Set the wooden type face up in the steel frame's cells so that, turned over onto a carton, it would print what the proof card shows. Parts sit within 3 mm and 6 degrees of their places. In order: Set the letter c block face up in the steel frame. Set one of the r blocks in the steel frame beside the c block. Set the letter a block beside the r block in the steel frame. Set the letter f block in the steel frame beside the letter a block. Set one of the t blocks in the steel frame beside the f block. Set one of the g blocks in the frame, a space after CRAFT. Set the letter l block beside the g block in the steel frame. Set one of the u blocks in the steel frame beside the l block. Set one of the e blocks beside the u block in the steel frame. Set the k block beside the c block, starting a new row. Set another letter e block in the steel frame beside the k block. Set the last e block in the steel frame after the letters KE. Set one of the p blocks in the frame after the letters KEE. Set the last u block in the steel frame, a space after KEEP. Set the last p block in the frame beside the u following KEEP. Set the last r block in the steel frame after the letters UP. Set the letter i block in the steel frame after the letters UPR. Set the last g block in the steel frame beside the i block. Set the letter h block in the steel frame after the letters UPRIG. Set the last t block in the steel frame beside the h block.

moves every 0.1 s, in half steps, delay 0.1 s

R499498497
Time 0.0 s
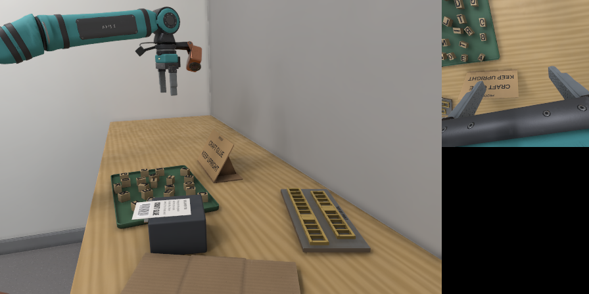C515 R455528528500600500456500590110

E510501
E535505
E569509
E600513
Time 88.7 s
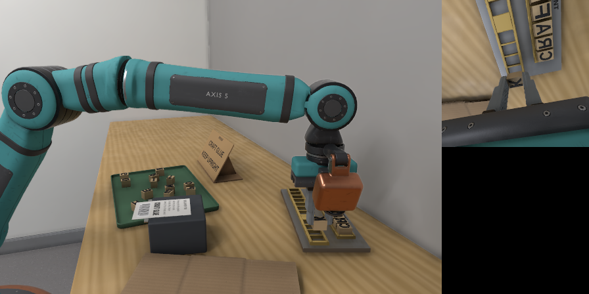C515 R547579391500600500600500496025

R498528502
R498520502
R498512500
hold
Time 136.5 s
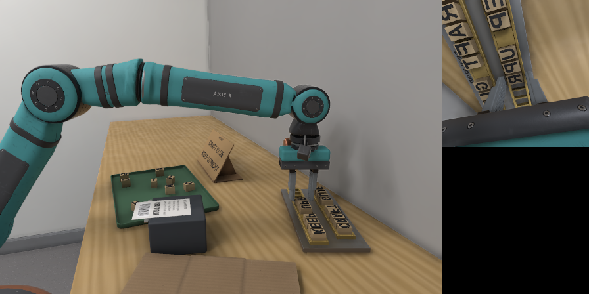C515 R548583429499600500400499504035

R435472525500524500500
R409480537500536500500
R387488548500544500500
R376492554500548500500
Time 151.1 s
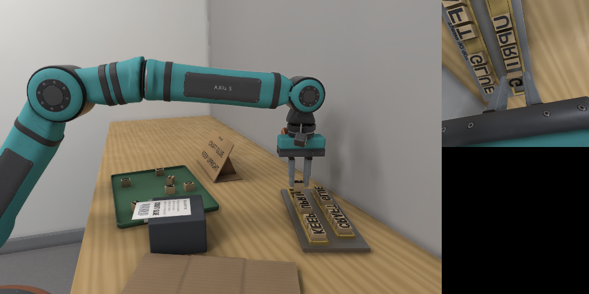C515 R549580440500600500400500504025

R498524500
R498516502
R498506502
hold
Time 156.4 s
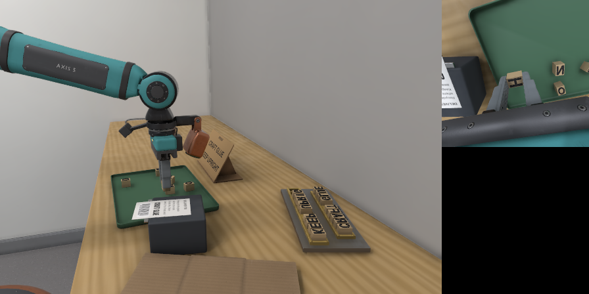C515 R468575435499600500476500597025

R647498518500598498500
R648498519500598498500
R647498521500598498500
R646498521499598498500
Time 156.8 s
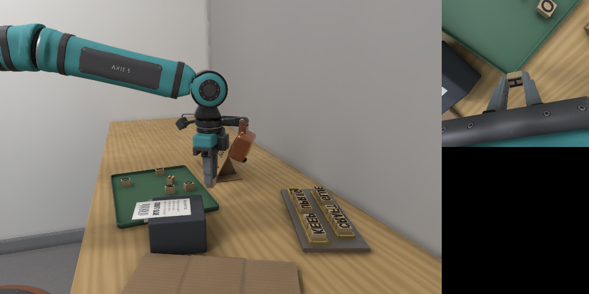C515 R496575438499600500539500592025

R646498521499598498500
R647502520500598500500
R645504520500596500500
R638508518500592500500
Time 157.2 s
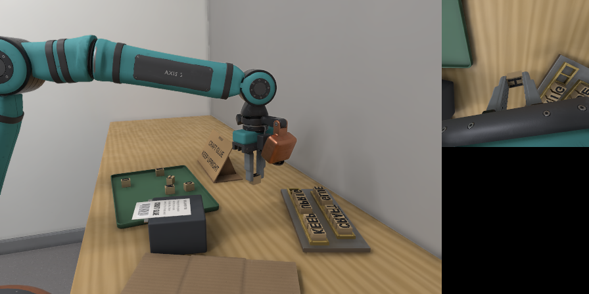C515 R524575442499600500586500550025

R625508518499584497500
R595512512499564497500
R562512508500544498500
R530506504500522498500
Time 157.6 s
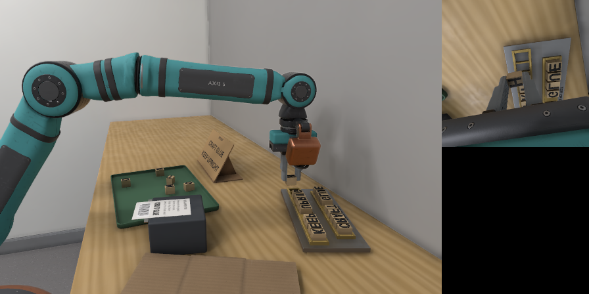C515 R547578445500600500600500503025

hold
hold
R496496500500500500500
hold
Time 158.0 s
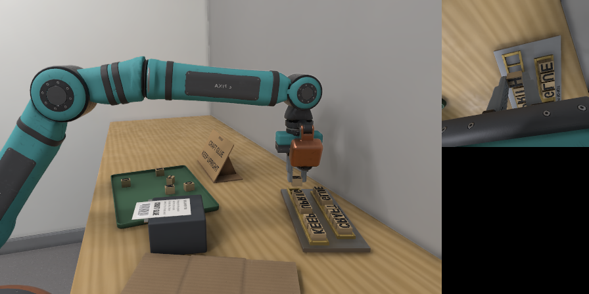C515 R549579445500600500600500496025

R498506502
R498520504
R498532504
R498532502
R498524500
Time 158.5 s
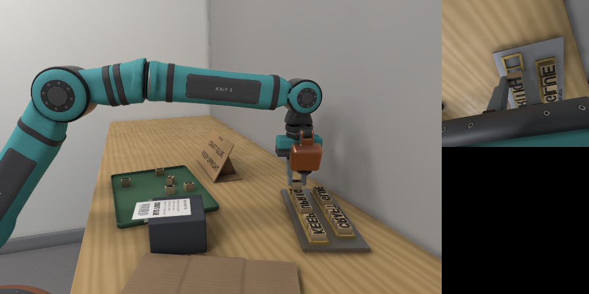C515 R549581446500600500600500496025

R498516500
R498508500
hold
R496498500500500500510
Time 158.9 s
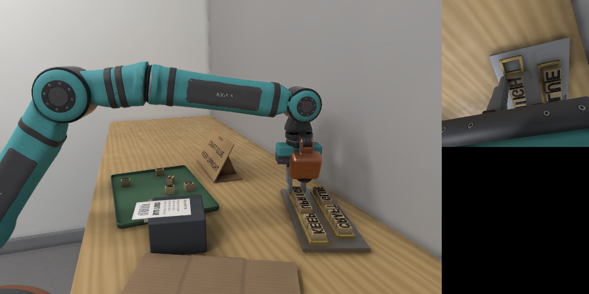C515 R549586446500600500600500496025

hold
hold
hold
R498486502
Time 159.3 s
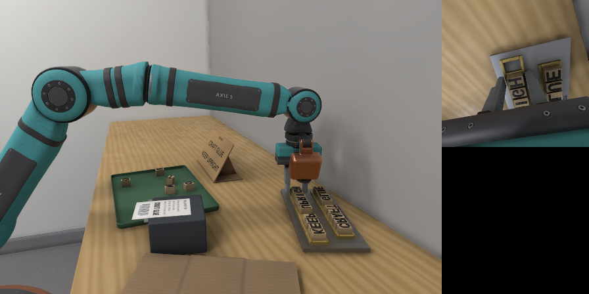C515 R549587446500600500600500496035

R498466502
R490452504500496500500
R476452507500490500500
R451464518500478500500
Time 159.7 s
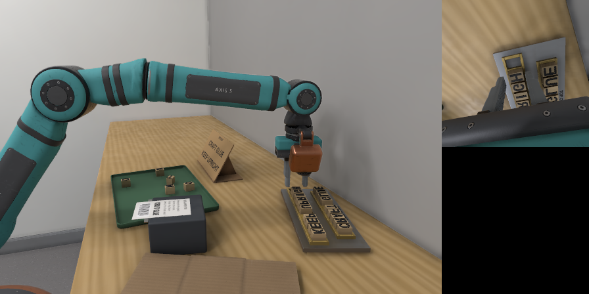C515 R548581446500600500600500498035

R420476527500464500500
R395486537500452500500
R380490541500446500500
R372494544500444500500
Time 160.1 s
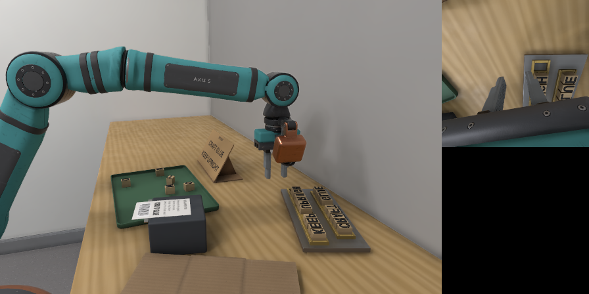C515 R533577451500600500597500522035

R369496545500442500500
R370498544500440500500
R371498543500440500500
R371498544500440500500
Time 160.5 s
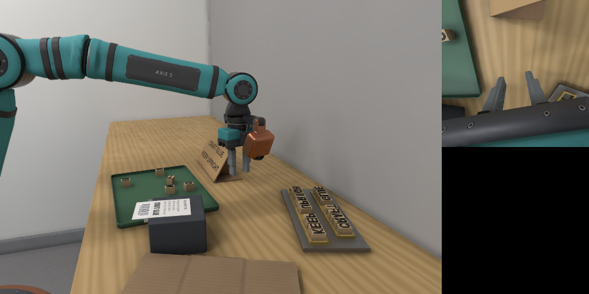C515 R509577460500600500582500558035

R369496545500442500500
R369498544501442501500
R370502546501442502500
R375510542501442502500
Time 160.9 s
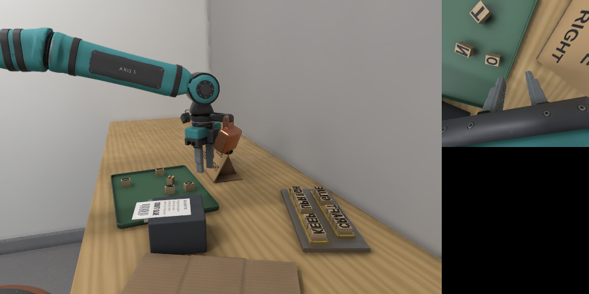C515 R485577468500600500554500584035

R380516541500446500500
R401520533500456500500
R428524525500468500500
R458522513501482502500
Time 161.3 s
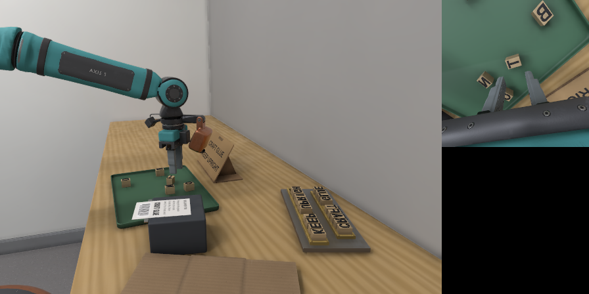C515 R465580475501600500526500597035

R481512506500492502500
hold
hold
hold
R500510498
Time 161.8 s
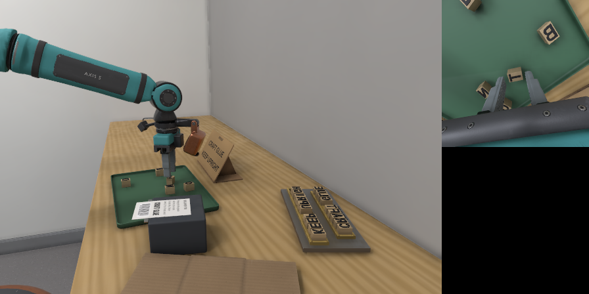C515 R460583476500600500517500598035

R500522498
R500526500
R500520500
R500510500
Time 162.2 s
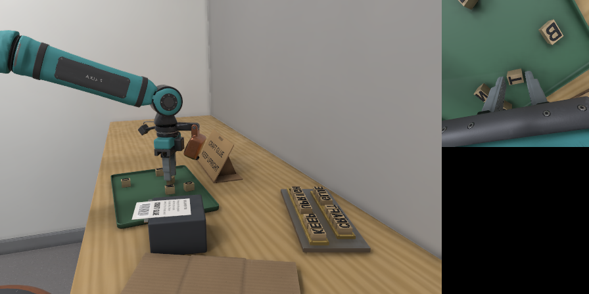C515 R460587476500600500518500598035

R498504498500500500465
hold
R498498500
hold
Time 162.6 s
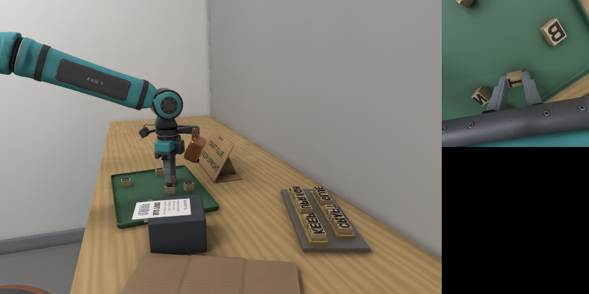C515 R460588476500600500518500598025

R500494500
R498470498
R500446498
R511432496500492498500
R529436491500482500500
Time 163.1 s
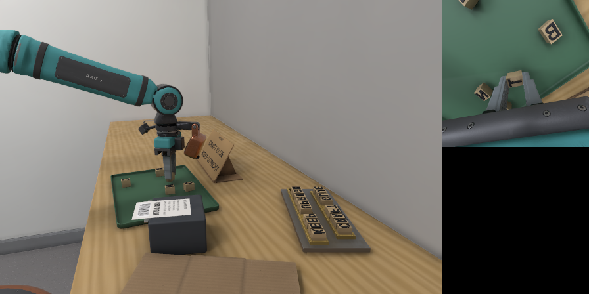C515 R461584476500600500518500598025

R560444482500466500500
R588452475500450500500
R610462469500438500500
R621470465500432500500
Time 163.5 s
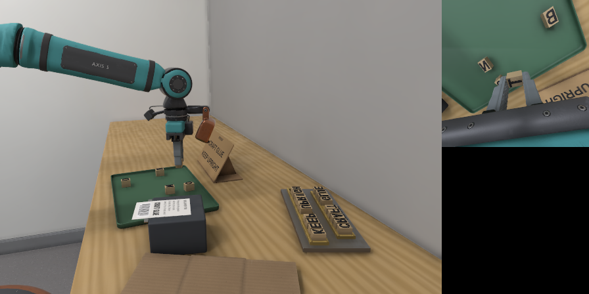C515 R471573473500600500498500600025

R626478462500430500500
R627486462500430498500
R628496463501430498500
R625506463501430498500
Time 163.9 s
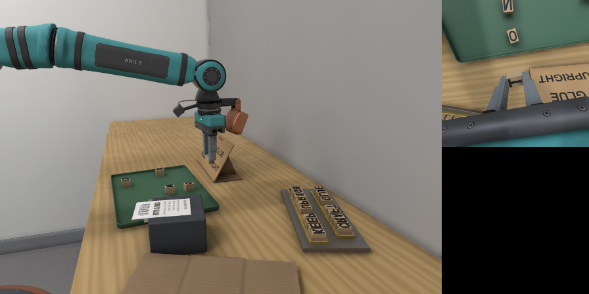C515 R494569467499600500454500589025

R626512464498428499500
R626518464498428499500
R625522464499428499500
R624526463500430500500
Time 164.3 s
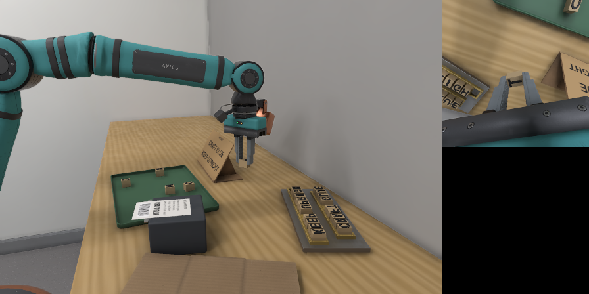C515 R519571460500600500419500558025

R619526467500434500500
R608524469499440498500
R581520477499454498500
R552516486500468498500
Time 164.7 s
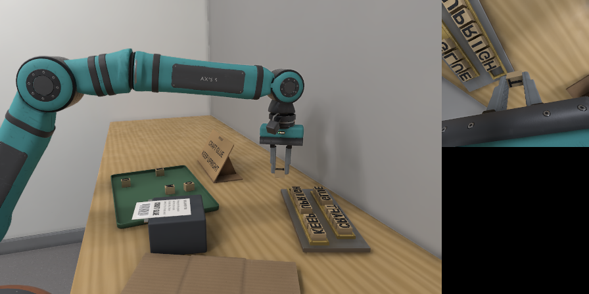C515 R542576453499600500402499518025

R523508493500484498500
hold
R498496500
hold
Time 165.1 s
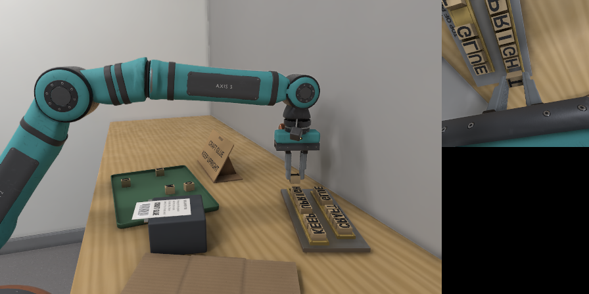C515 R549579451500600500400500504025

hold
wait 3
R496496502
hold
hold
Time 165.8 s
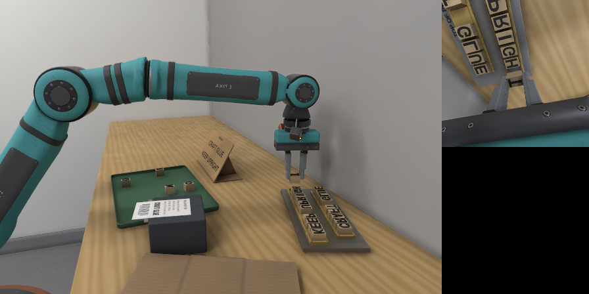C515 R549579451500600500400500504025

hold
R500512500
R500528498
R500534498
R498528500
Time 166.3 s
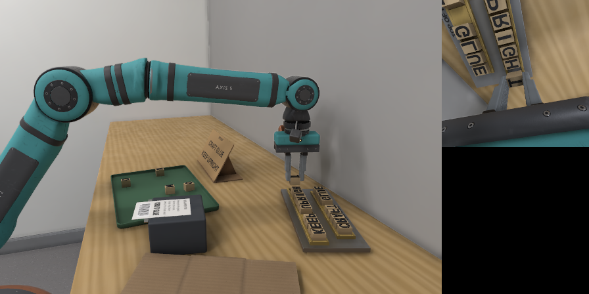C515 R549581451500600500400500504025

R496518502
R496512502
hold
R498500500500498500510
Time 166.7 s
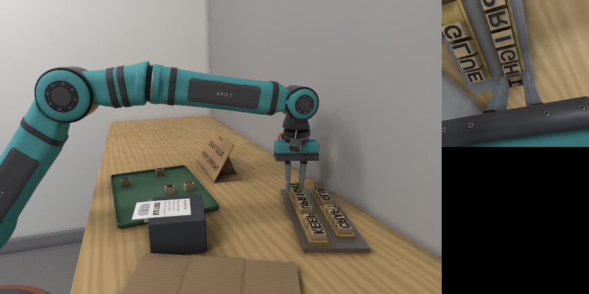C515 R549586451500600500400500504025

R498498500
hold
hold
R498492500
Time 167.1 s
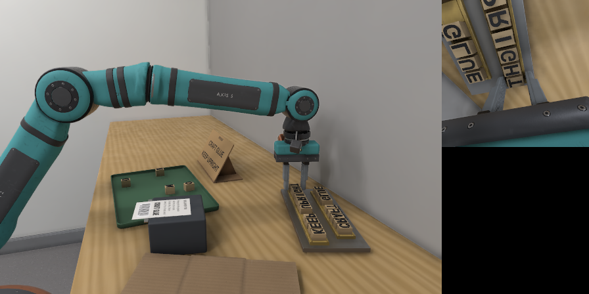C515 R549587451500600500400500503035

R498474500
R498456498
R498446488
R501446472500502500540
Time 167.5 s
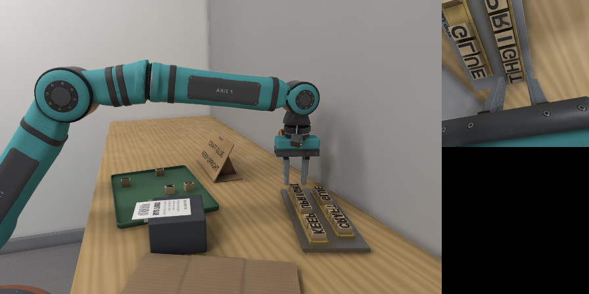C515 R549582451500600500400500503035

R504436444500502500540
R509424420500500500540
R510414400500500500540
R510414392500500500534
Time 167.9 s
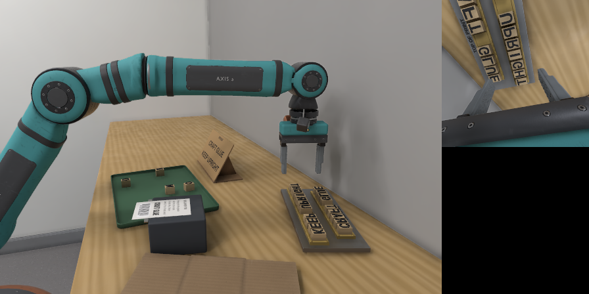C515 R551569439500600500400500503086

R512416388
R512418387
R510424392
R509434402
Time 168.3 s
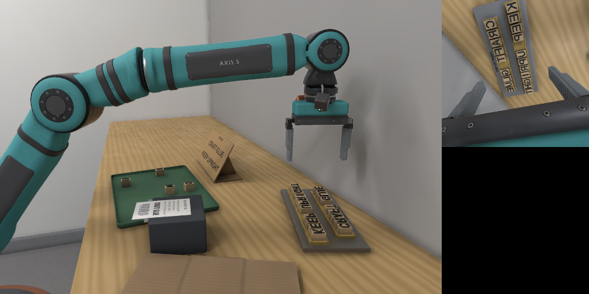C515 R554554418500600501400500504110

R505450424
R504466450
R501482476
hold
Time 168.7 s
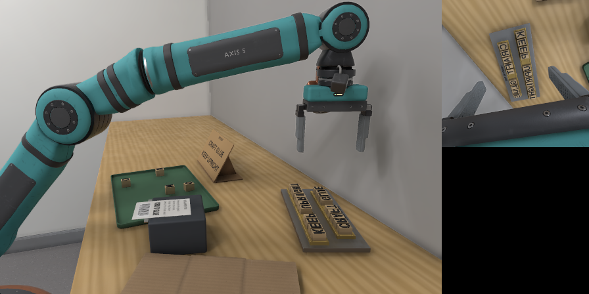C515 R555546404500600501400500504110

hold
hold
hold
hold
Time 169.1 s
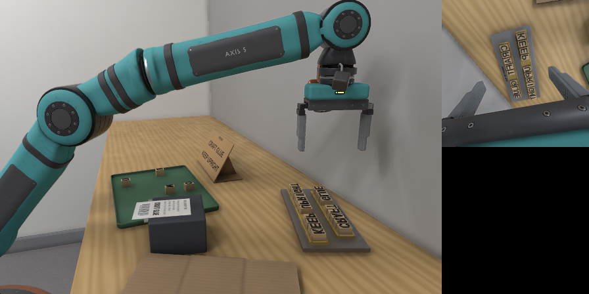C515 R555545404500600500400500504110

hold
hold
hold
hold
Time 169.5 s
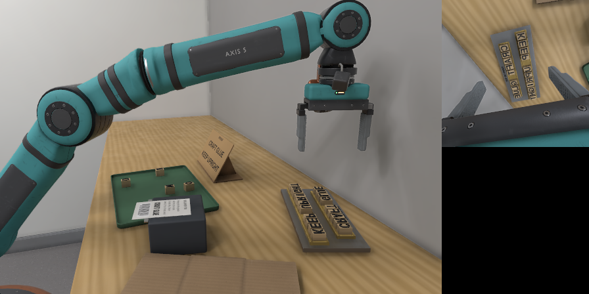C515 R555545404500600500400500504110

done
